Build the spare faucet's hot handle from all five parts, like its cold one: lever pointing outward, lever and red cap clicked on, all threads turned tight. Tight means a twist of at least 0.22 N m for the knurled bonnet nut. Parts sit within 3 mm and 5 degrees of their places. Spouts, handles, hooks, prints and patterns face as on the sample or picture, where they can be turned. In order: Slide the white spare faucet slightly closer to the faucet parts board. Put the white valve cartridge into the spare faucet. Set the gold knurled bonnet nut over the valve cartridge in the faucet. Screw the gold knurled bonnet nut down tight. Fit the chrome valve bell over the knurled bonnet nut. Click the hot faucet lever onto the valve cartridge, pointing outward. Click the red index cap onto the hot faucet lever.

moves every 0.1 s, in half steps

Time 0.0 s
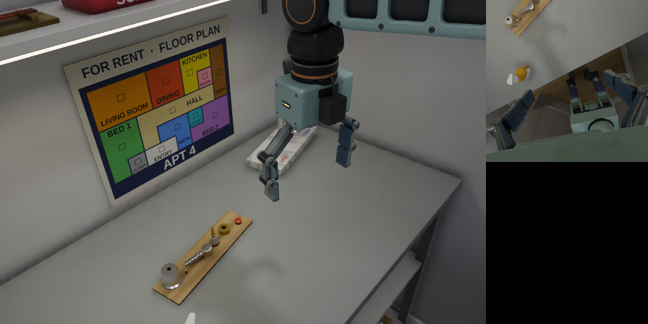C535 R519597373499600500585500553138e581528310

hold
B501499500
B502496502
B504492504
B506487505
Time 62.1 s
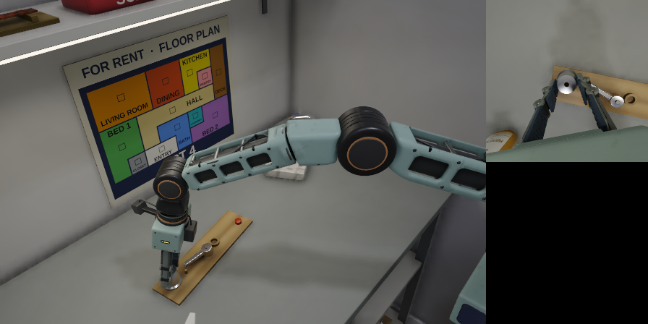C535 R444676396479598503514500599041e543587384

hold
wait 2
R500482500
R503462506
R522452531500502500500
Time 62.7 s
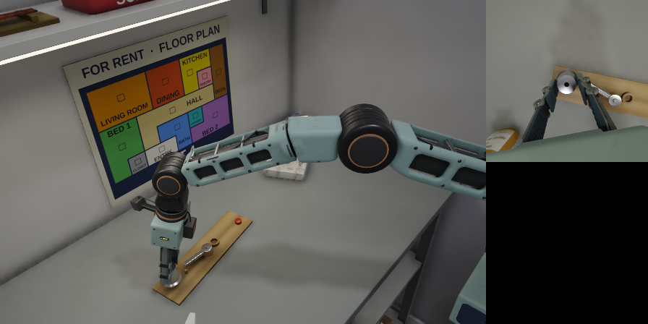C535 R444673397479598503514500599041e544585384

R543458557500506498500
R554460576500508498500
R556460577500508498500
R559458579500508498500
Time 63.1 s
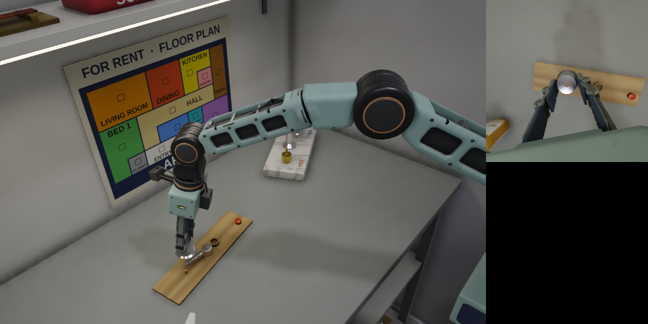C535 R455664411480598504519500598041e552572391

R557458579500508500500
R557460581500508500500
R559462583500510498500
R559464581500510498500
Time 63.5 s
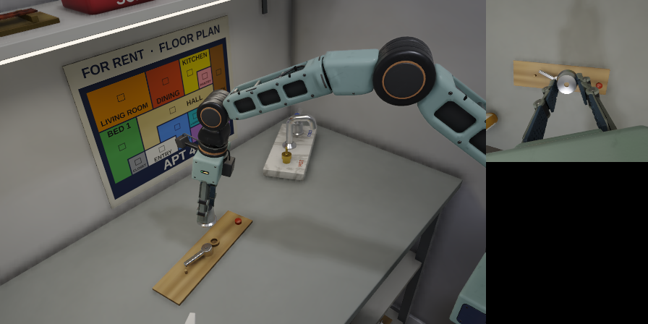C535 R467655429480598505525500597041e561562398

R559466581500508498500
R559466583500508500500
R559470583500508500500
R559474583500508498500
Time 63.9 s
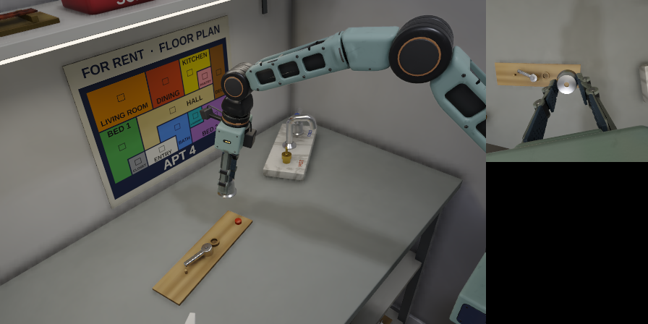C535 R480648447480598506531501595041e570556404

R559476583500508498500
R560480585502508500500
R560484585502508500500
R562490586500510500500
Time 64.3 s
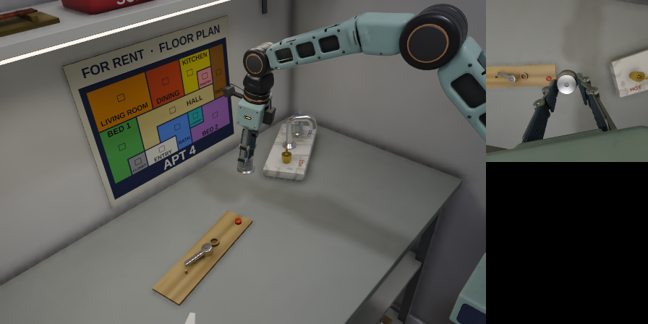C535 R494644465481598508537500593041e576554410

R562496586500510500500
R562502588500508500500
R562506585500508500500
R561516583502508500500
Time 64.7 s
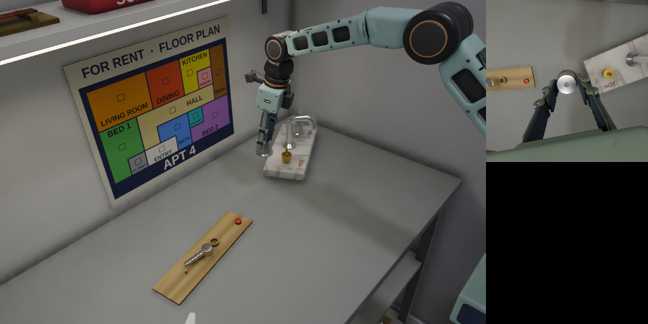C535 R507644484481598508543501590041e581555419

R559522583502508500500
R557530579500508500500
R554536576500508500500
R543532561502508500500
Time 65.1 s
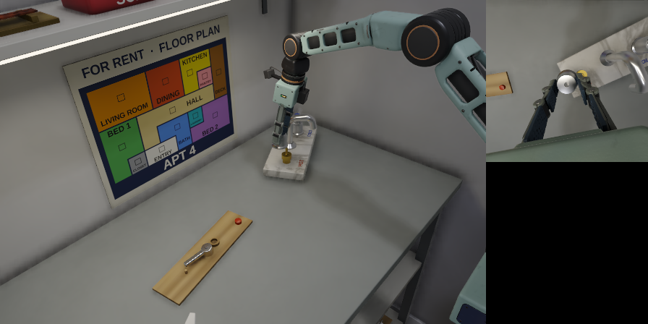C535 R520650501482598509548501588041e585560428

R527524540
R513512518
hold
hold
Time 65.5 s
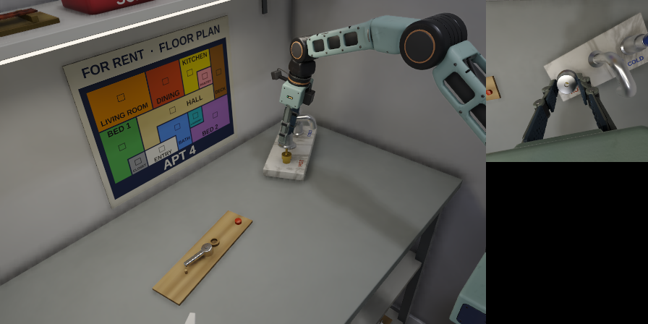C535 R524654507482598510550500587041e586563431

hold
hold
hold
R502518500
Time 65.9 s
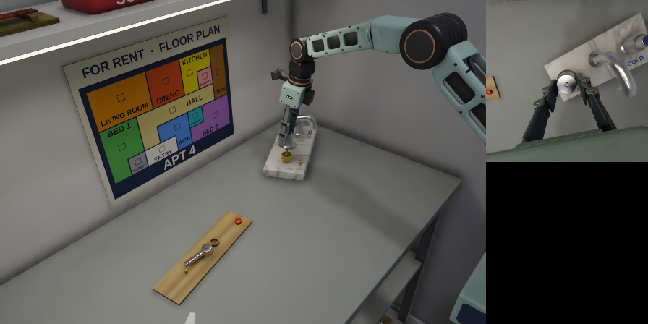C535 R524654507482598511550500587041e586563431

R502534498
R502542500
R500538500
R500534500
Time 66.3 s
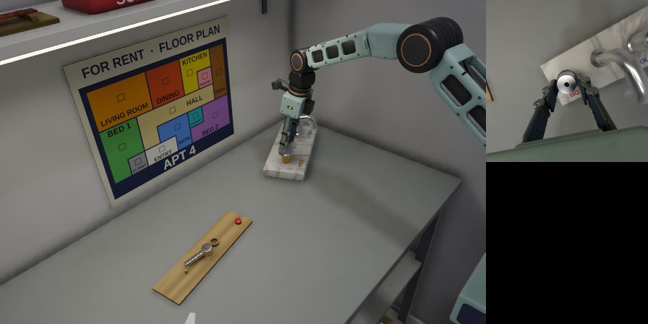C535 R524662507482598510550500587041e585565432

R500526498
R502518498
R504522497
R504526497
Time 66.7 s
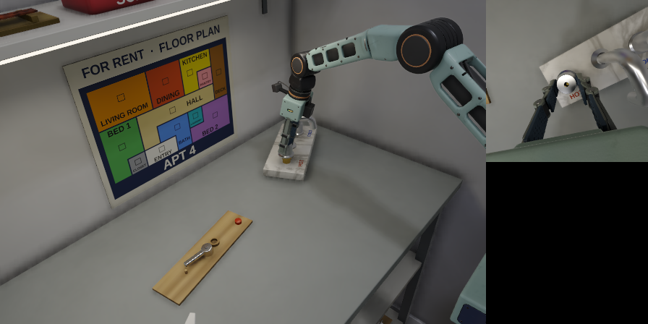C535 R524663507481598512550499587040e585565432

R504530497
R504530497
hold
hold
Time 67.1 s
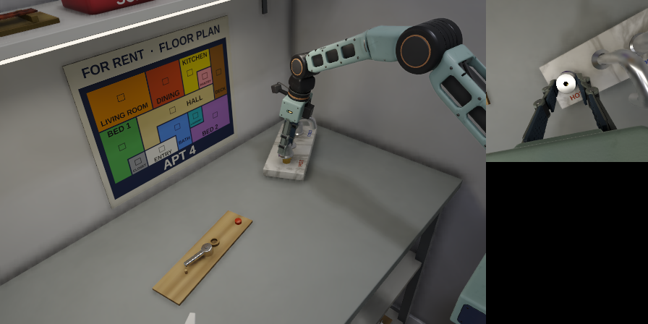C535 R523664507481597513549498587040e585565432

R508514497
R508504497
R504498499
R506490497
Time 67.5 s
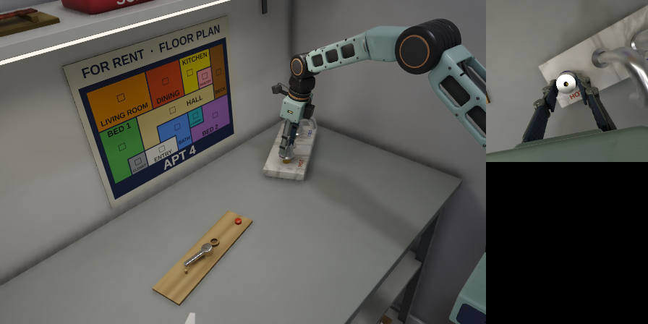C535 R524665507482598511550500587040e585566432

R504496497500500500500
hold
R500498500
R498498500
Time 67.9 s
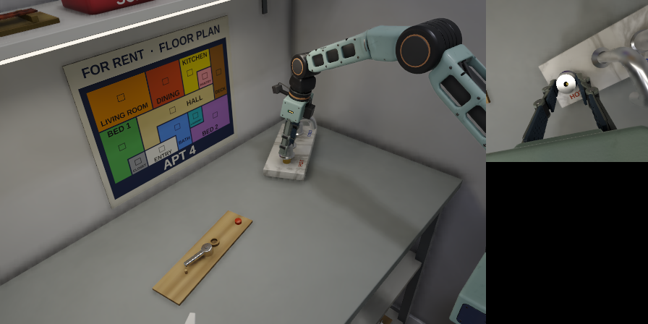C535 R524665507482598511550500587040e585566432

R498498502
hold
hold
R502500500
R504500499
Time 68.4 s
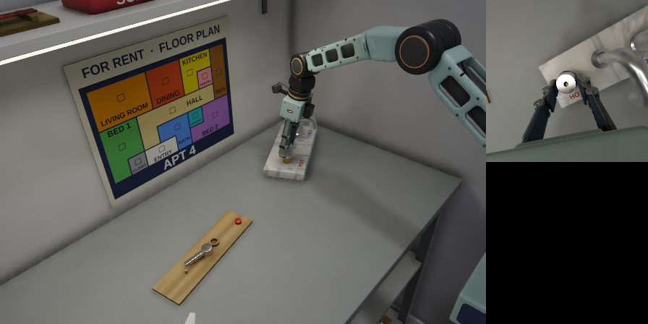C535 R524664507482598511550500587040e585566433

R504500497
R502504498
R502510498
R500514498
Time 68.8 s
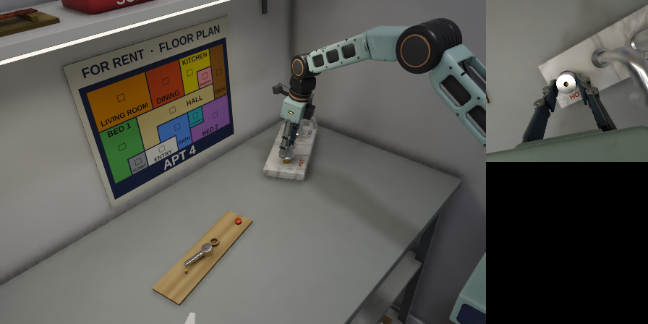C535 R524666507481598511550500587040e585566433

R500512500
R500510500
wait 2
R498506498
R498504498
